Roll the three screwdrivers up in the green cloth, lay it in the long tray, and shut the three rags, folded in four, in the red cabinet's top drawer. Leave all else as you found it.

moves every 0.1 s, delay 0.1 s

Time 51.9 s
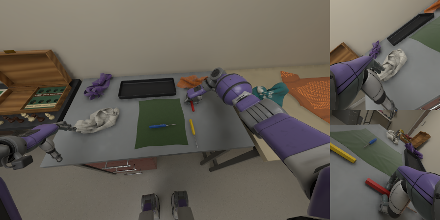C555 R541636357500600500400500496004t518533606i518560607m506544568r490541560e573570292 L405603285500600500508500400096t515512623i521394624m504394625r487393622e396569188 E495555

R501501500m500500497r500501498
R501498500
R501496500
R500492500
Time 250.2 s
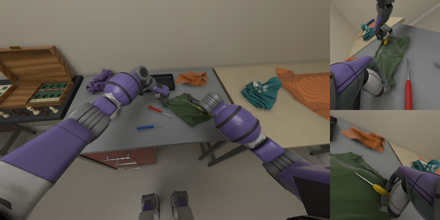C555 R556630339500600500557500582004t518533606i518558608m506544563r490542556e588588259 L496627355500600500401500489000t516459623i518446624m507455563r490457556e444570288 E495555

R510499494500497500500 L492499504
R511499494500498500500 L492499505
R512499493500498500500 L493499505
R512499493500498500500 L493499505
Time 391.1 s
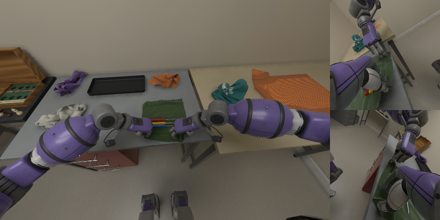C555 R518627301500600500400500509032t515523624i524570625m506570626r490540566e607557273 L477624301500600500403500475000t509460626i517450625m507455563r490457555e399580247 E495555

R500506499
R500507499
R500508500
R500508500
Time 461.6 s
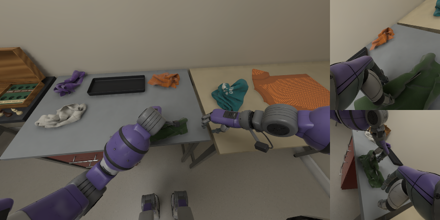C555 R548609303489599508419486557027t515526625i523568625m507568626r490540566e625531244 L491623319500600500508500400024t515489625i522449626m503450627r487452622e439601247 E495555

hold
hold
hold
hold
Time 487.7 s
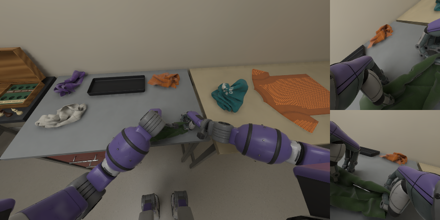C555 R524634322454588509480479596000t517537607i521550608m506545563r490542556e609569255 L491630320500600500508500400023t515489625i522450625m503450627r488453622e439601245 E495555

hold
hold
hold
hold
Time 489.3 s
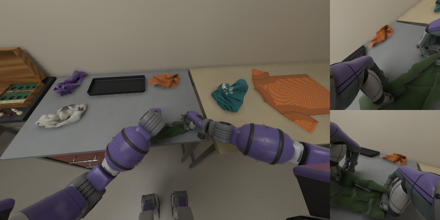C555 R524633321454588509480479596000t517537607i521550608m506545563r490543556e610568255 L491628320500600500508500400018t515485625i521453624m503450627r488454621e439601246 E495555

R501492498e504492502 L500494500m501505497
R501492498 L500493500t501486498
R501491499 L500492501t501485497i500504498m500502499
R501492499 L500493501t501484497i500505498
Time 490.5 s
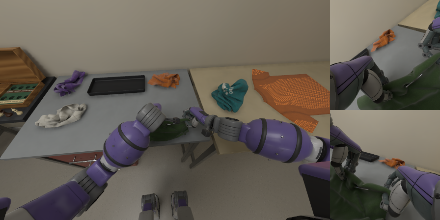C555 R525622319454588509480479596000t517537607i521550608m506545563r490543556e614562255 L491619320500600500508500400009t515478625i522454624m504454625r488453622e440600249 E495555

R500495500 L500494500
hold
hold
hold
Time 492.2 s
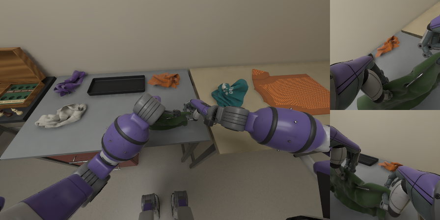C555 R524612322455589507480482596000t517537607i521550608m506545563r490543556e615556259 L490609323500600505508505400008t515478624i522453624m504454625r488453622e441598254 E495555

R500488504499500500500 L500488504502500501500
R499489504498500500500 L500489504502500500500e499497508
R499491504 L499491504
R500494503 L499494503501500500500
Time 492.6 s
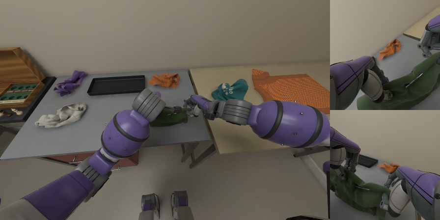C555 R524607324455589505480484597000t517537607i521550608m506545563r490543556e615554261 L490604325499600508508508401008t515477624i522453624m504454625r488453622e442597257 E495555

hold
R500499500
hold
hold
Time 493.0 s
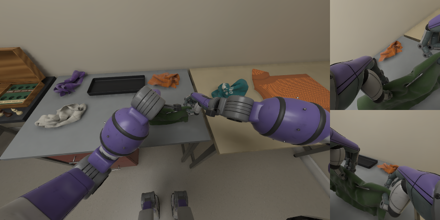C555 R524605325455589505480485597000t517537607i521550608m506545563r490543556e615553261 L490602326499600509508509401008t515477624i522453624m504454625r488453622e442597258 E495555

hold
B501501500
B502505500
B505511500
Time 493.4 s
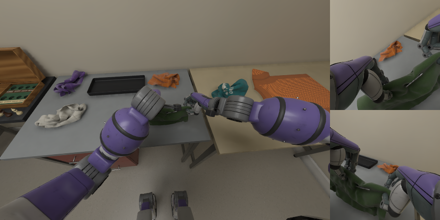C555 R524605325455589505480485597000t517537607i521550608m506545563r490543556e615553261 L490602326499600509508509401008t515477624i522453624m504454625r488453622e442597258 E495555

B508518500
B510523500
B512527500
B514531500
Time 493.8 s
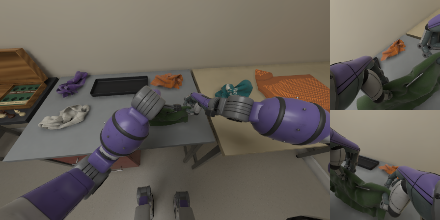C555 R524605325455589505480485597000t517537607i521550608m506545563r490543556e615553261 L490602326499600509508509401008t515477624i522453624m504454625r488453622e442597258 E495555

L500499500 B515534500
B515535500
B516536499
B516535499
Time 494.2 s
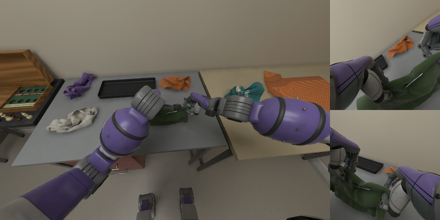C555 R524605325455589505480485597000t517537607i521550608m506545563r490543556e615553261 L490602326499600509508509401008t515477624i522453624m504454625r488453622e442596258 E495555

B515534500
B514531500
B512527500
B510522500
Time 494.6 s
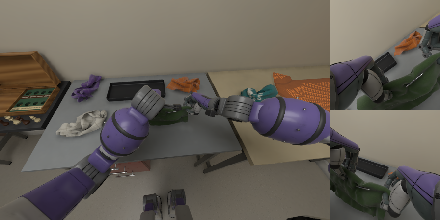C555 R524605325455589505480485597000t517537607i521550608m506545563r490543556e616553261 L490602326500600509508509401008t515477624i522453624m504454625r488453622e442596258 E495555

B507516500
B505511500
hold
hold
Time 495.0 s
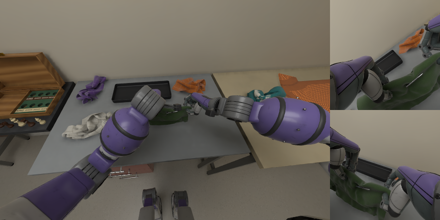C555 R524605325455589505480485597000t517537607i521550608m506545563r490543556e615553261 L490602326500600509508509401008t515477624i522453624m504454625r488453622e442596258 E495555

hold
hold
hold
hold
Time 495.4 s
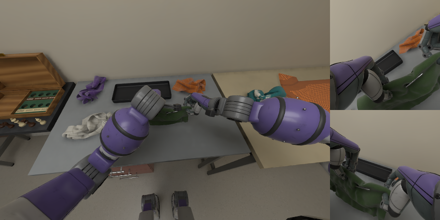C555 R524605325455589505480485597000t517537607i521550608m506545563r490543556e615553261 L490602326499600509508509401008t515477624i522453624m504454625r488453622e442597258 E495555

hold
hold
hold
hold
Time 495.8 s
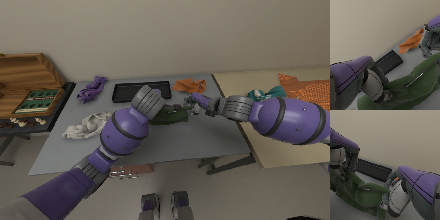C555 R524605325455589505480485597000t517537607i521550608m506545563r490543556e615553261 L490602326499600509508509401008t515477624i522453624m504454625r488453622e442597258 E495555

hold
hold
hold
hold
R494499505501500500500 L494499505501500500500
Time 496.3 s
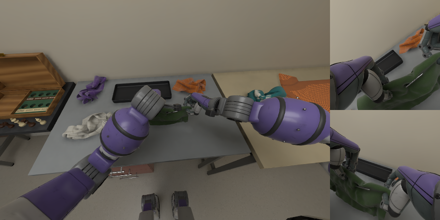C555 R524605325455589505480485597000t517537607i521550608m506545563r490543556e615553261 L490602326499600509508509401008t515477624i522453624m504454625r488453622e442597258 E495555

R488498511 L488498511
R483498517502500500500 L482498516502500500500e483494506
R480498520503500500500 L480497519503500500500e480492507
R479497521503500500500 L479497521504500500500
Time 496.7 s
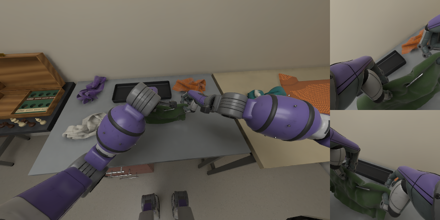C555 R520604329455589506480483596000t517537607i521550608m506545563r490543556e612556265 L486601330499599510508510401008t515477624i522453624m504455625r488453622e438595259 E495555

R479497522504500500500 L479497522504500500500
R480498522504500500500 L480498522503500501500
R481497523503500500500 L481497522503500501500
R482498523503500500500 L482497522503500500500
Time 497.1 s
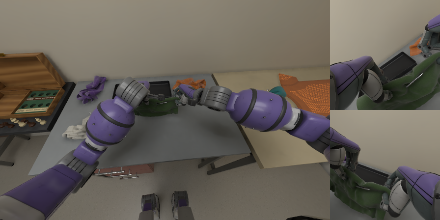C555 R511603338455589510479478595000t517537607i521550608m506545563r490543556e604562273 L477600339499599515508515401008t515477624i522453624m504455625r488453622e432593261 E495555

R482498524503501501500 L482498523503500500500
R483498524504501501500 L483498524504499500500
R485498524504500500500e482502516 L484498524504500500500
R486499525503500500500 L485499524504500500500
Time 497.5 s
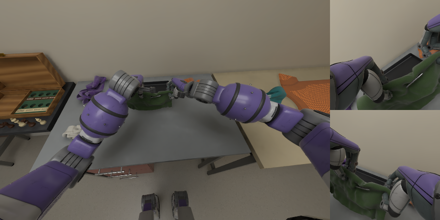C555 R503603349455588514480474595000t517537607i521550608m506545563r490543556e595566280 L470599349499598520508520402008t515477624i522453624m504455625r488453622e429590264 E495555

R486500526503500500500 L486499525503500501500
R487500526504500500500 L488500526504500501500
R488499527504500500500 L488500527504500500500
R488500528504500501500 L488500527504500500500
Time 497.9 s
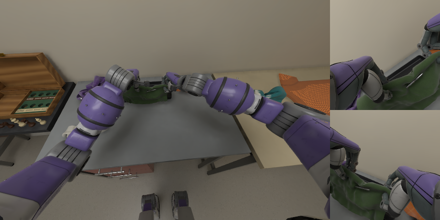C555 R498602360455587518480470593000t517537607i521550608m506545563r490543556e587566286 L464599360498597524508524403008t515477624i522453624m504455625r488453622e427587267 E495555

R487500529504500501500 L487499529504500500500e498490511
R488500529504501500500 L488500529504500500500e499490512
R489500530504501500500 L489500530505500500500e501490512
R490500529505500501500 L491500529505500500500
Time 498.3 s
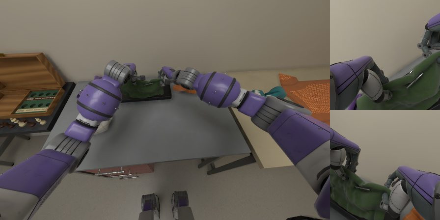C555 R492602372454586523480465591000t517537607i521550608m506545563r490543556e578566292 L458599373498596529508529405008t515477624i522453624m504455625r488453622e427583272 E495555

R492500528505500501500 L491499528505500501500
R494501525504500500500 L493500525504500501500
R495500525504500500500 L495500524504500500500
R497501523504501500500 L497501523504500500500
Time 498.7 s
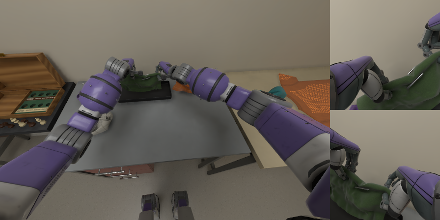C555 R489603384454584528480459589000t517537607i521550608m506545563r490543556e569565297 L454599385497594535507535407008t515477624i522453624m504455625r488453622e429579277 E495555

R498503522504501500500 L498503522505500501500
R498505520505500501500 L499505519505500501500
R499507517505500501500 L499507516504500500500e505493508
R499509510 L499509510503500500500e502495505
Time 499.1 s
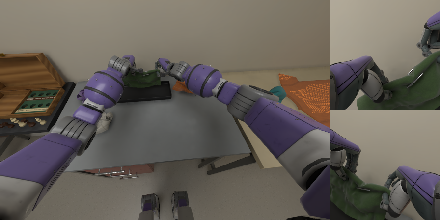C555 R487603394453582533480454587000t517537607i521550608m506545563r490543556e561563300 L454600394496591541507541409007t515477624i522453624m504455625r488453622e433576282 E495555

R499510504502500500500 L499509504e502500501
R500513501 L500513500501500500500e503504498
R501515499 L501515499e503505497
R501514498 L501513498501500500500e502504497
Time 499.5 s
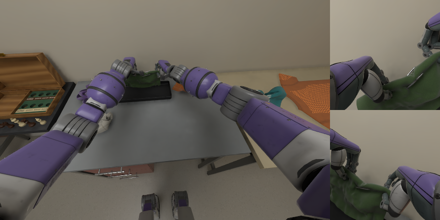C555 R487608397453581535480451585000t517537607i521550608m506545563r490543556e556564300 L453605397497590543507543410007t515477624i522453624m504455625r488453622e434575283 E495555

R501512496 L500511496
R500509493 L500509493
R500509489 L500509489
R501507487 L501507487
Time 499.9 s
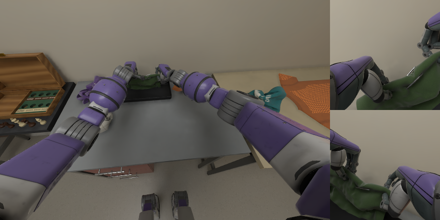C555 R487613395453581535480451585000t517537607i521550608m506545563r490543556e555567298 L454610396497590544507544411007t515477624i522453624m504455625r488453622e435578281 E495555

R502507487 L501507487
R502507488 L502507487499500500500
R501507488499500500500 L501507488498500500500e500510490
R501507488498500500500 L501507488498500500500e500509491
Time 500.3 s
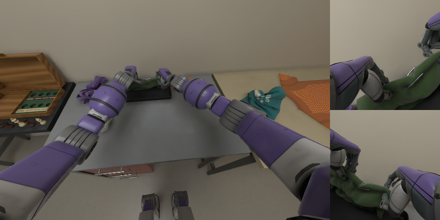C555 R488616390453581536480451585000t517537607i521550608m506545563r490543556e558573294 L454613390497590544507544410007t515477624i522453624m504455625r488453622e433582276 E495555

R501506488498500500500 L501506489498500500500
R501505490498500500500 L501505491
R500504493 L501504493499500500500
R500502497499500500500
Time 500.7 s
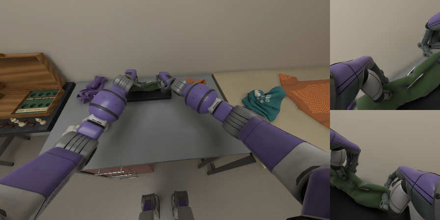C555 R488619385453582534480453586000t517537607i521550608m506545563r490543556e561576290 L454615385496591541507542409007t515477624i522453624m504455625r488453622e432585272 E495555

R500501499 L500500499
hold
hold
hold
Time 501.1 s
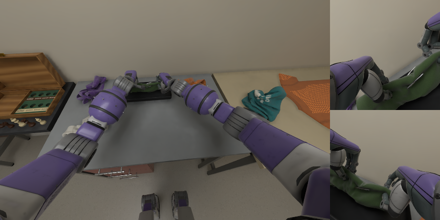C555 R488619384453582533480454587000t517537607i521550608m506545563r490543556e562577290 L454616384496591541507541409007t515477624i522453624m504455625r488453622e432586272 E495555

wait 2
R500501499499500500500 L500501499499500500500
R500502498 L500502498498500499500
R501503497498500500500 L500503496497500499500
R501505496497500499500e504496503 L500504496497500500500
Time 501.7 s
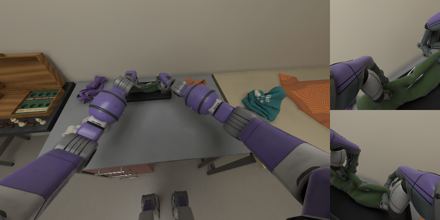C555 R488620383453582532480455587000t517537607i521550608m506545563r490543556e562577290 L454617384497592540507540409007t515477624i522453624m504455625r488453622e432585272 E495555

R501505496496500499500 L501505496497500500500
R500506496496500500500 L501506496496500500500
R500505496497500500500 L500506496496500500500
R500505497497500500500 L500505497496500500500
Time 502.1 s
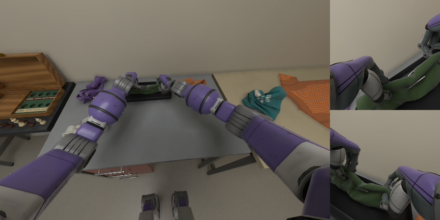C555 R489622382454584528480460589000t517537607i521550608m506545563r490543556e563575291 L455619382497594535507535407007t515477624i522453624m504455625r488453622e432585271 E495555

R500505497496500500500 L500505498496500499500
R500505498495500499500 L500505498496500499500
R500506498495500499500 L500506498496500500500
R500506498495500499500 L500506498495500500500
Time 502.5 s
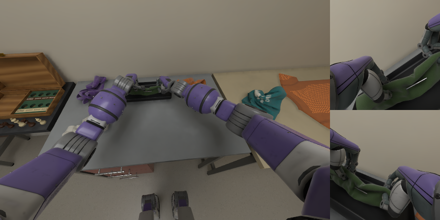C555 R489624380454586523480465592000t517537607i521550608m506545563r490543556e563574292 L455621381498595530508530405007t515477624i522453624m504455625r488453622e432585272 E495555

R500507498495500500500 L500507498495500500500
R500506499496500500500 L500506499496500499500
R500505499497500500500 L500505499497500500500
R501503499497500499500 L500503500497500500500
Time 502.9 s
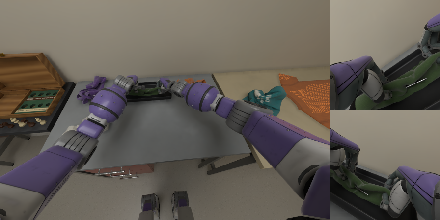C555 R489627379454587517480471594000t517537607i521550608m506545563r490543556e562572294 L455624380498597523508523403007t515477624i522453624m504455625r488453622e432584274 E495555

R501503499
L500501500
R499500500
hold
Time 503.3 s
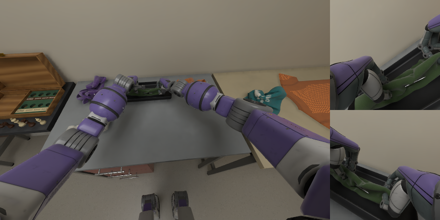C555 R489628379455588515480474594000t517537606i521550608m506545563r490543556e562571294 L455625380498598521508521402007t515477624i522453624m504455625r488453622e433583274 E495555

hold
hold
hold
hold
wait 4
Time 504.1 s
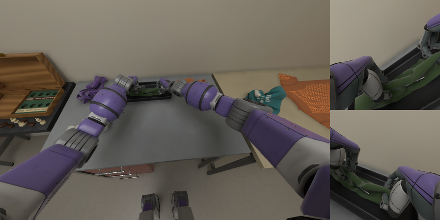C555 R489628379455588515480474594000t517537606i521550608m506545563r490543556e562571295 L455625380498598521508521403007t515477624i522453624m504455625r488453622e433583274 E495555

hold
hold
hold
hold
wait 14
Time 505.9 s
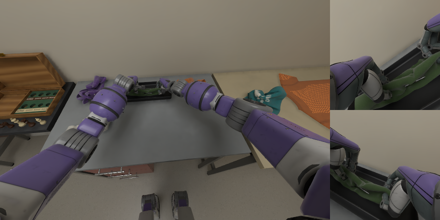C555 R489628379455588515480474594000t517537606i521550608m506545563r490543556e562571295 L455625380498598521508521403007t515476624i522453624m504455625r488453622e433583274 E495555

hold
hold
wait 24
R500499499
R500499498
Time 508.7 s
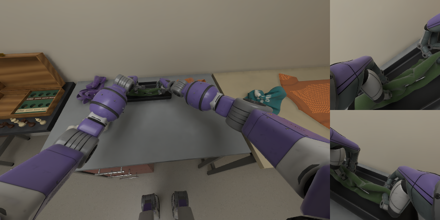C555 R489628379455588515480474594000t517537606i521550608m506545563r490543556e562571295 L455625380498598521508521403007t515476624i522453624m504455625r488453622e433583274 E495555

R500498496
R500497495499500501500
R500497495
R501498495499500500500
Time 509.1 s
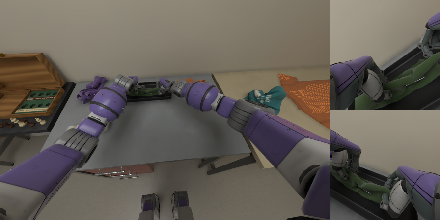C555 R489627377455588514480474595000t517537606i521550608m506545563r490543556e564571294 L455625380498598521508521403007t515476624i522453624m504455625r488453622e433583274 E495555

R500498495
R500497495
R499497495499500500500
R500497495
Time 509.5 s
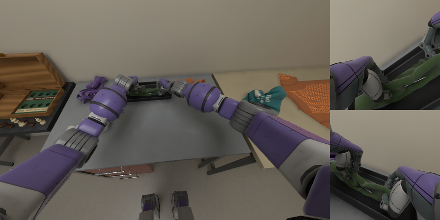C555 R489626375455588514480475595000t517537606i521550608m506545563r490543556e565572293 L455625380498598521508521403007t515477624i522453624m504455625r488453622e433583274 E495555

R500497495499500500500
R501498495
R500498496499499500500
R500499497
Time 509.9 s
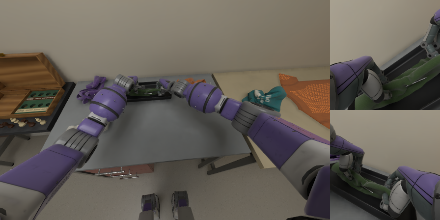C555 R489625373455588513480476595000t517537607i521550608m506545563r490543556e567572292 L455625380498598521508521403007t515477624i522453624m504455625r488453622e433583274 E495555

hold
hold
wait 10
R500501501499500500500 L500500500499500500500
R500501503498500500500 L500500500498500500500
